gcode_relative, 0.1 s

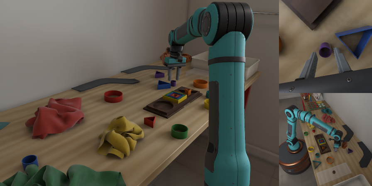R 366 -678 45, 0 1 -100, 77 64 1, 40. Camera 161 527 462, 29 -87 -39, -94 -33 3

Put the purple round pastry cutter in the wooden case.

G91 G1 X-0.1 Y-0.6 Z-3.4 A0.0 B0.0 C0.0 S37.0
